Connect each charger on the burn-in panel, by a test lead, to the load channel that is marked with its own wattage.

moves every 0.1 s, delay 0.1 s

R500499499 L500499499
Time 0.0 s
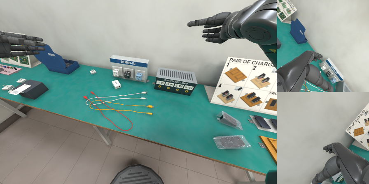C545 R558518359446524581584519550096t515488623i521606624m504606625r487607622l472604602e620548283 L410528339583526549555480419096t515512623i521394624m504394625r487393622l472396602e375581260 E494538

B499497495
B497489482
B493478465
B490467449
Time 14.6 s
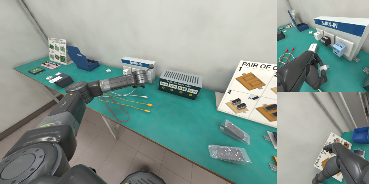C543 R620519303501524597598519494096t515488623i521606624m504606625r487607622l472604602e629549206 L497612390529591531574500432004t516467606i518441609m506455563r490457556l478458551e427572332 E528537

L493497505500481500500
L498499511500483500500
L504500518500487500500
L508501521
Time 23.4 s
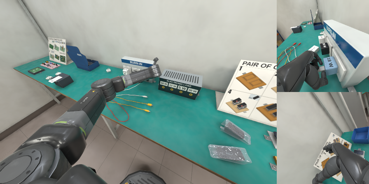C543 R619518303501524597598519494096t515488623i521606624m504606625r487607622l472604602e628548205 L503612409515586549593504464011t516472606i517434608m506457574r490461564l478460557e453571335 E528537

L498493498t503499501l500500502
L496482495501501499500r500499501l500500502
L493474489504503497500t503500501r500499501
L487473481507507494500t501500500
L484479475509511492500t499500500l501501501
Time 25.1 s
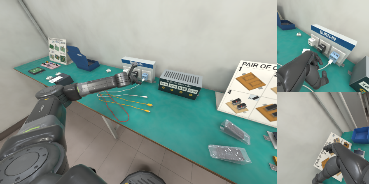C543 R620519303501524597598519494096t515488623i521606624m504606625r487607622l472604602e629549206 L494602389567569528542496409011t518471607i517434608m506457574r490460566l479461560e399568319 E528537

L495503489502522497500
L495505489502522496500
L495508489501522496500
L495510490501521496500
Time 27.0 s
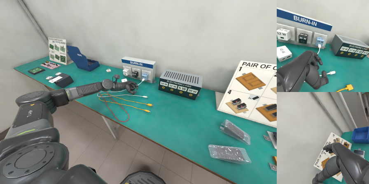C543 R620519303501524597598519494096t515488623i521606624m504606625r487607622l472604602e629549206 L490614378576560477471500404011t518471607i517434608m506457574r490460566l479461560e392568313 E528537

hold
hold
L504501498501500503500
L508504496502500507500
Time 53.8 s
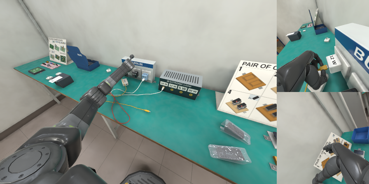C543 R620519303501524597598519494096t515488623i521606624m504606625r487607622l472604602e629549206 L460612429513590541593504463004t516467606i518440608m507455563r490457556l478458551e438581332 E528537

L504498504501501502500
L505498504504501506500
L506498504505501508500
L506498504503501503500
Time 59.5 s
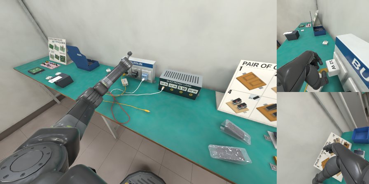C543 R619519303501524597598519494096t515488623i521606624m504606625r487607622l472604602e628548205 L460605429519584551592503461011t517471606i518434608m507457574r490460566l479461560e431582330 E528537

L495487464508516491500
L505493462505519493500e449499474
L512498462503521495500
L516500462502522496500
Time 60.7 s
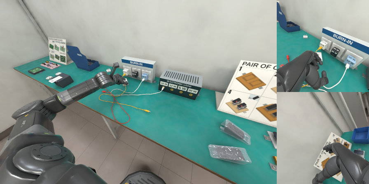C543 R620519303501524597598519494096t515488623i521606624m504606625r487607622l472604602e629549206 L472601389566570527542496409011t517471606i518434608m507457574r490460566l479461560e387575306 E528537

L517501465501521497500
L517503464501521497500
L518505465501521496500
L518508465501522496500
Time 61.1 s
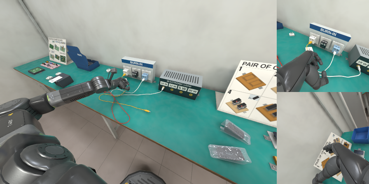C543 R620519303501524597598519494096t515488623i521606624m504606625r487607622l472604602e629549206 L479602375574567509515496401011t517471606i518434608m507457574r490460566l479461560e382567301 E528537

L518511465501522496500
L517514465501522497500
L517516465501521497500
L517516468501519497500
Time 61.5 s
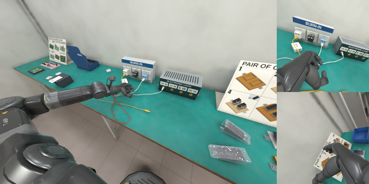C543 R620519303501524597598519494096t515488623i521606624m504606625r487607622l472604602e629549206 L485606361577563488487498401011t517471606i518434608m507457574r490460566l479461560e381563300 E528537

L516516470501518497500
L513512476501515497500
L510509482501511498500
L506505489500506499500
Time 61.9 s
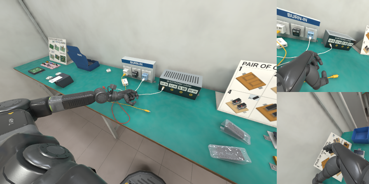C543 R620519303501524597598519494096t515488623i521606624m504606625r487607622l472604602e629548206 L491612349574560471463500407011t517471606i518434608m507457574r490460566l479461560e382568301 E528537

L503501495500503500500
hold
hold
hold
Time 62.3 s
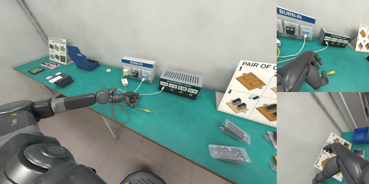C543 R620519303501524597598519494096t515488623i521606624m504606625r487607622l472604602e629548206 L493613347573560468460500409011t517471606i518434608m507457574r490460566l479461560e382569301 E528537

hold
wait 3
L504502497501500504500
L508505495503500507500e505503506
L513508493505500511500e509509509
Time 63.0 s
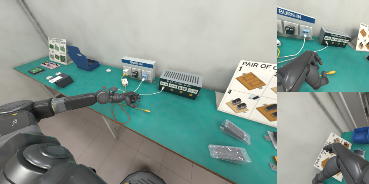C543 R620519303501524597598519494096t515488623i521606624m504606625r487607622l472604602e629549206 L494614346571563468459500409011t517471606i518434608m507457574r490460566l479461560e383569302 E528537

L515509493507500514500
L518511492508499517500
L518512492508499518500
L518512492508498517500
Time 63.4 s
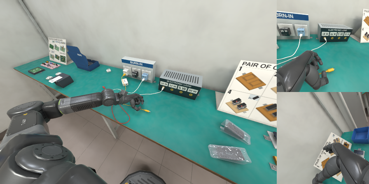C543 R620519303501524597598519494096t515488623i521606624m504606625r487607622l472604602e629548206 L499619344557578475460500408011t517471606i518434608m507457574r490460566l479461560e388577306 E528537

L517510493508499516500
L515511494506499514500
L512511494505500511500
L507513496503500507500
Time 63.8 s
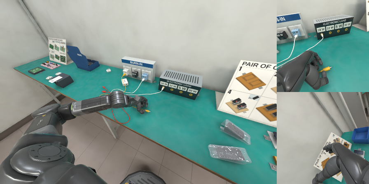C543 R620519303501524597598519494096t515488623i521606624m504606625r487607622l472604602e629548206 L504624342542589483461500408011t517471606i518434608m507457574r490460566l479461560e397587310 E528537

L504513497
L501509499
L500504499
hold
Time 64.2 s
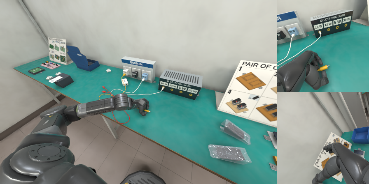C543 R620519303501524597598519494096t515488623i521606624m504606625r487607622l472604602e629549206 L506627342539591484461500408011t518471606i518434608m507457574r490460566l479461560e399590310 E528537

hold
Lt500498501i500503500
Lt500496500i500505500
hold
Lt500496500i501505500
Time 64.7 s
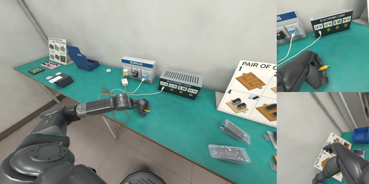C543 R620519303501524597598519494096t515488623i521606624m504606625r487607622l472604602e629549206 L505628342539591484461501408006t518469606i518438608m507457574r490460566l479461560e399590310 E528537

Li501505500
hold
Lt499498500i500505500
Lt500500499i500502499
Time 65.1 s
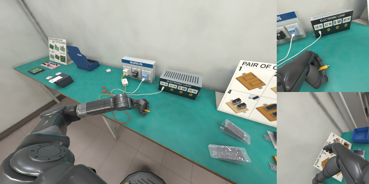C543 R620519303501524597598519494096t515488623i521606624m504606625r487607622l472604602e629549206 L505628342539591484461501408002t518467606i519443608m507457574r490460566l479461560e399590310 E528537

Lt500495497i501506496m500499498r500500498l500500498
Lt501490495i502509494m500500497r500500497l501500497
Lt501488494i502510494m500500497
Lt501488495i502511495m500500497r500500497l501499497
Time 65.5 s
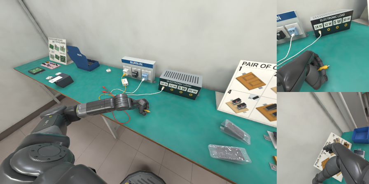C543 R620519303501524597598519494096t515488623i521606624m504606625r487607622l472604602e629548206 L505628342539591484461500408000t518465605i519444606m507457572r490460564l479461558e399590310 E528537

Lm500500497r500500497
Lm500500497l500500498
Lt501488494i502511494m500500497r500500497l500500498
hold
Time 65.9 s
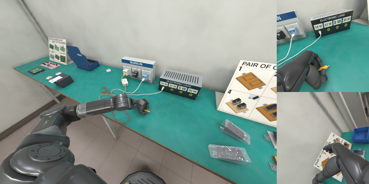C543 R620519303501524597598519494096t515488623i521606624m504606625r487607622l472604602e629549206 L505628342539591484461500408000t518465606i519444607m507457567r490460560l479460555e399590310 E528537

L500499499m500500497r500499497l500499498
L500488499
L501475500500499500500
L504461502500495500500t501492496i499508495m500499498r499499498l500499498
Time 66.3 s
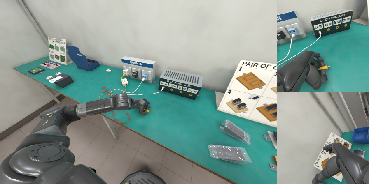C543 R620519303501524597598519494096t515488623i521606624m504606625r487607622l472604602e629548206 L505626341539591483461500408000t518465606i522444608m507456565r490459558l479459553e399589310 E528537

L508456503500491500500t501495497i498505497
L513461505500485500500e526503519
L517471507500481500500t501494497i500506497m500499499r500498499e535508520
L519480508500478500500t501492496i501507496
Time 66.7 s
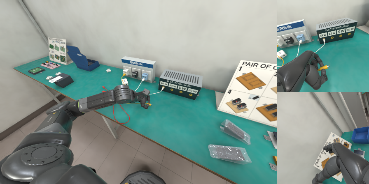C543 R620519303501524597598519494096t515488623i521606624m504606625r487607622l472604602e629548206 L510610344541591490477500403001t518465606i519444607m507455563r490458556l478458551e408589317 E528537

L520484508500478500500t501491495i502509495r500499500
L519488508500478500500t501490495i502510495
L519491508500478500500t501489494i502511494
L519495508501478500500t501490495i501510495
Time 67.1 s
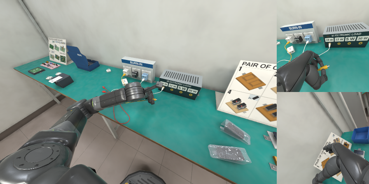C543 R620519303501524597598519494096t515488623i521606624m504606625r487607622l472604602e628549206 L517606347543590502506500400001t518465606i519444608m507455562r490457556l478458551e425594323 E528537

L520498508501478500500t501494497i501506497
L520499508500478500500t501492496i501507496
L520499508500478500500t501494497i501506497
L519499508500478500500t501495498i501505498e545497505
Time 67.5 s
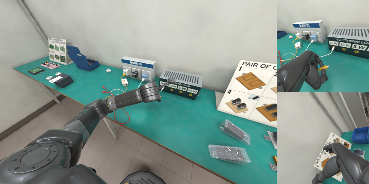C543 R620519303501524597598519494096t515488623i521606624m504606625r487607622l472604602e628548206 L524605351540590514534500406001t518465606i519444608m507455562r490457556l478458551e443596325 E528537

L520499508500478500500i501505497e537474515
L520499508500478500500e531449524
L519500509500478500500e530438524
L518505510500478500500t500493496i501507496e534448514
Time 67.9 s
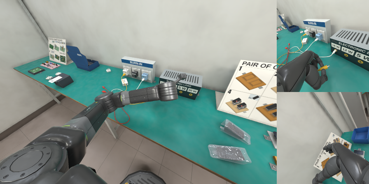C543 R620519303501524597598519494096t515488623i521606624m504606625r487607622l472604602e628548206 L532605355534590525559500419001t518465606i519444608m507455562r490457556l478458551e455582332 E528537

L519510510500478500500t501491496i502508495e538465504
L520518510500478500500t501490495i502509494e542483496
L521524510500478500500t501489495i502510494e543498490
L521526514499481500500t501488494i502512493e541506486
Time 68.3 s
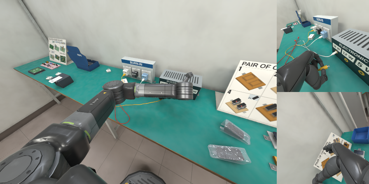C543 R620519303501524597598519494096t515488623i521606624m504606625r487607622l472604602e628548206 L539612359525590534580500439001t518465606i519444608m507455562r490457556l478458551e470573332 E528537

L521522519500485499500e538505485
L517514523500490499500t502487493i503513492
L513506521
L506501514500498500500
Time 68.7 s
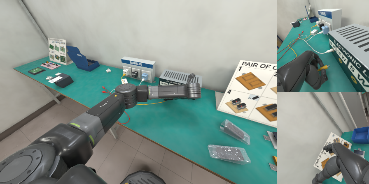C543 R619519303501524597598519494096t515488623i521606624m504606625r487607622l472604602e628548206 L546619367520591537588500452001t519465606i519444608m507455562r490457556l478458551e482575327 E528537

L502499506
Lt501490496i502509495
Lt500494498i501506497
hold
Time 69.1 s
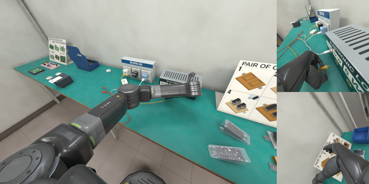C543 R619519303501524597598519494096t515488623i521606624m504606625r487607622l472604602e628548206 L547619369520591537588500453001t518465606i519444608m507455562r490457556l478458551e483574326 E528537

hold
Lt501494497
hold
hold
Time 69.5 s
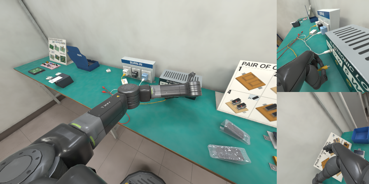C543 R619519303501524597598519494096t515488623i521606624m504606625r487607622l472604602e628548206 L547619369520591537588500453001t518465606i519444608m507455562r490457556l478458551e483574326 E528537

hold
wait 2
L499499500
L501499505
L503499511
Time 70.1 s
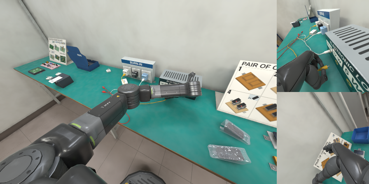C543 R619519303501524597598519494096t515488623i521606624m504606625r487607622l472604602e628548206 L547619369520591537588500453001t518465606i519444608m507455562r490457556l478458551e483574326 E528537

L505498515500499499500
L505498515
L504498511
L502499508
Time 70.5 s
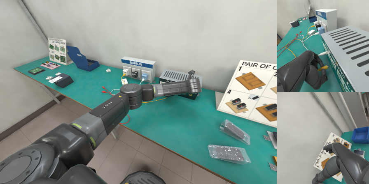C543 R619519303501524597598519494096t515488623i521606624m504606625r487607622l472604602e628548206 L550619375520591537589499454001t518465606i519444608m507455562r490457556l478458551e487573325 E528537

L501499504
L500500502
L500500501
L500501502
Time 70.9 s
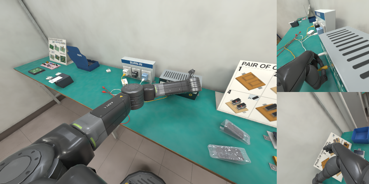C543 R619519303501524597598519494096t515488623i521606624m504606625r487607622l472604602e628548206 L550619376520590537589499454001t518465606i519444608m507455562r490457556l478458551e488573324 E528537

Lt501492497i502508496
Lt501491496i502509495
Lt502490495i502510494
Lt502489494i502512492
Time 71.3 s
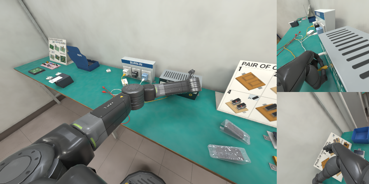C543 R619519303501524597598519494096t515488623i521606624m504606625r487607622l472604602e628548206 L550619376520590537589499454001t518465606i519444608m507455562r490457556l478458551e488573324 E528537

L499499500t502487494i502513492
Lt502487493
Li503513492
hold
L499498501500499500500t503483490i504516489
L499497501500498500500t503482489i504517488
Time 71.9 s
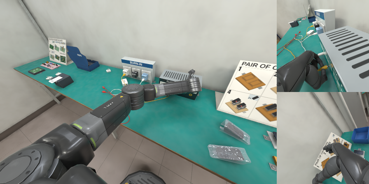C543 R619519303501524597598519494096t515488623i521606624m504606625r487607622l472604602e628549206 L550619376520590537589499453000t518465606i519444608m507455562r490457556l478458551e488573324 E528537

L499497501500497500500i504518488
L499498502500497500500
L499498502500496500500
L499498503500496500500
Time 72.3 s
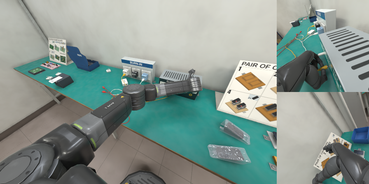C543 R619519303501524597598519494096t515488623i521606624m504606625r487607622l472604602e628548206 L551619376519591538590499456000t518465606i519445608m507455562r490457556l478458551e490573323 E528537

L500498503500496500500
L500498504501496500500e509493496
L500498505502497499500
L500499505504498498500
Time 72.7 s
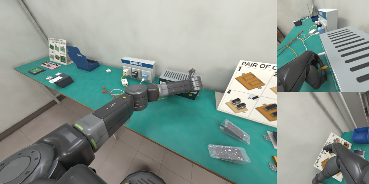C543 R619519303501524597598519494096t515488623i521606624m504606625r487607622l472604602e628548206 L551619377517591538592500460000t517465606i519445608m507455562r490457556l478458551e492572322 E528537

L500499505504498498500
L500499505501495499500
L501497506496494502500
L501495507491496504500
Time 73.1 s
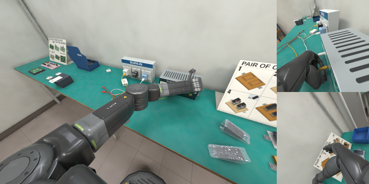C543 R619518303501524597598519494096t515488623i521606624m504606625r487607622l472604602e628548207 L552619377517589542593499464000t516465606i519444608m507455562r490457556l478458551e496571321 E528537

L500495507490500505500
L499497506493504503500
L498499505500505500500
L498500505508503496500e483502512
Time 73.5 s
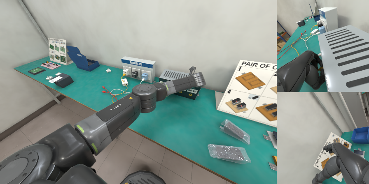C543 R619519304501524597598519494096t515488623i521606624m504606625r487607622l472604602e628548207 L552618378512594532593500463000t516464606i519444608m507455562r490457556l478458551e499568318 E528537

L499501505509500495500
L500500505
L500499505502499499500
L499499503503501499500
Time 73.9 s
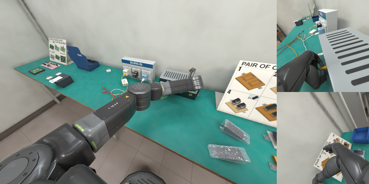C543 R619519304501524597598519494096t515488623i521606624m504606625r487607622l472604602e628549207 L552619379517590540592499462000t516465606i519444608m507455562r490457556l478458551e495569321 E528537

L497499501505503498500
L497499500506504497500
L496498499505503498500
hold
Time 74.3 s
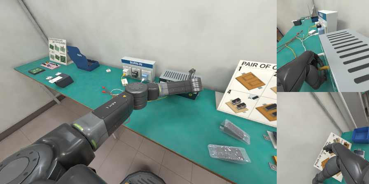C543 R619519304501524597598519494096t515488623i521606624m504606625r487607622l472604602e628548206 L552619378521587544591500458000t516465606i519444608m507455562r490457556l478458551e490571324 E528537

hold
L498498500500500499500
Lt505481489i504518487
hold
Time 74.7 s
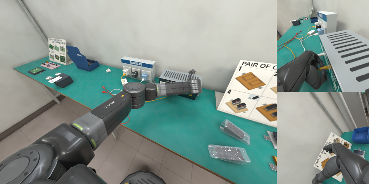C543 R619519303501524597598519494096t515488623i521606624m504606625r487607622l472604602e628548206 L551619378522587545591500458000t517465606i519445608m507455562r490457556l478458551e489571324 E528537

Lt504485492i503514491
Lt501495497i501505497
L499498501t500501500i500499500
hold
L499499501t500502500i500498500
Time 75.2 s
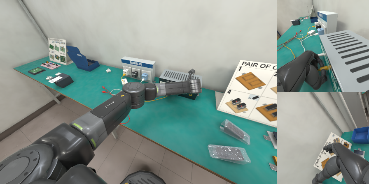C543 R619519303501524597598519494096t515488623i521606624m504606625r487607622l472604602e628548206 L551618378522586545591499458002t517466607i519443609m507455562r490457556l478458551e489571324 E528537

Lt500503500i500498500
L498498500t500506500i499492499m500501502r500501501l500501501
L497488496501500500500t499511500i498488499m500501505r500501502
L495477491503501499500t499513500i498485499m500501506r500502506l501502505
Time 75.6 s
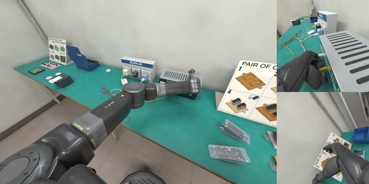C543 R619519303501524597598519494096t515488623i521606624m504606625r487607622l472604602e628548206 L551618378522586545591499458009t517471607i518438608m507455564r490458556l478459551e489571324 E528537

L489471482507503497500t499510501i498487500m500500506r500501504l501501504
L482473474511505494500t499505500m500500506
L473476472511510493500t500502500m500500505r500502503l500500502
L466478475509514493500r500502503
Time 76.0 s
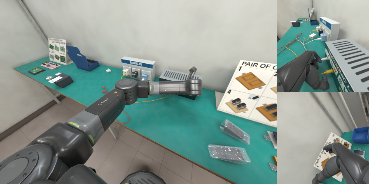C543 R619519303501524597598519494096t515488623i521606624m504606625r487607622l472604602e628548206 L547608372528580553589500454028t516483607i516424608m507456572r490459561l479460555e481569329 E528537

L460480482506518495500r500501503l500500502
L458483487503520496500r500500502l500500502
L458484490502521497500
L458483490501521497500m500500501r500499501l500500502
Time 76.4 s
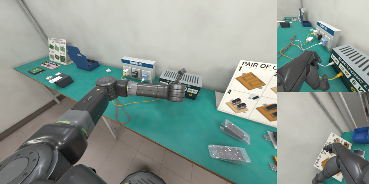C543 R619519303501524597598519494096t515488623i521606624m504606625r487607622l472604602e628548206 L532600364547574548573498432029t516483607i516423608m507456574r490461565l478460558e452568336 E528537

L458483489502521496500r500499501e426487497
L458483490502521496500l501500501e425487490
L458484490501521497500e424487483
L459484491501521497500e425490474
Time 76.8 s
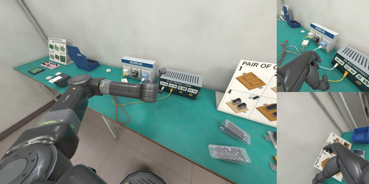C543 R620518303501524597598519494096t515488623i521606624m504606625r487607622l472604602e628548205 L517594360562570535552497415029t516483607i516423608m507456574r490460566l479460560e424563333 E528537

L459484490501521497500e426487467
L459484490502521496500
L459483490502521496500
L460483491502521496500
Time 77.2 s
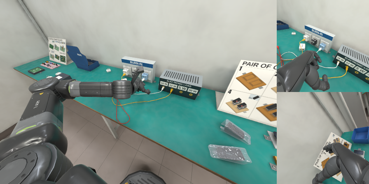C543 R620518303501524597598519494096t515488623i521606624m504606625r487607622l472604602e629548206 L503588356572567518527497404029t516483607i516423608m507456574r490460566l479460560e397559318 E528537

L460483491501521497500
L461483490501521497500
L463483491502519496500
L467486492502517496500
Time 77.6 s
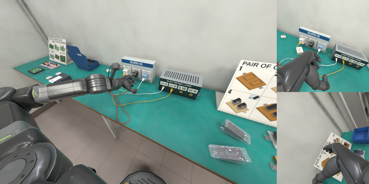C543 R620518303501524597598519494096t515488623i521606624m504606625r487607622l472604602e629548206 L489582352577564500501498400029t516483607i516423608m507456574r490460566l479460560e379554298 E528537

L474489495501514497500
L482491497501511498500
L490494498
hold
